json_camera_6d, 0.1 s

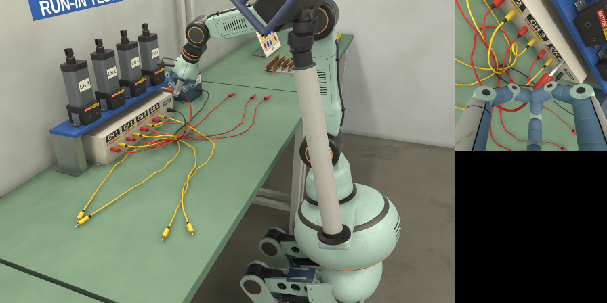R -174 -202 1335, -37 64 67, 14 -67 73, 0, tips 0 -6 132, 9 3 127, -1 9 134. Base. Camera 631, -3 -88 -48
{"arm": {"position": [-0.174, -0.202, 1.335], "rotation": [-0.918, -0.365, -0.157, 0.143, -0.672, 0.726], "gripper": 0.000, "thumb": [0.000, -0.006, 0.132], "index": [0.009, 0.003, 0.127], "middle": [-0.001, 0.009, 0.134]}, "base": [0.000, 0.000, 0.000]}

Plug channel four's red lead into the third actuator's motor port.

{"arm": {"position": [-0.220, -0.212, 1.364], "rotation": [-0.912, -0.385, -0.141, 0.176, -0.678, 0.713], "gripper": 0.001, "thumb": [0.000, 0.006, 0.122], "index": [-0.001, 0.000, 0.121], "middle": [0.014, -0.008, 0.115]}, "base": [0.000, 0.000, 0.000]}
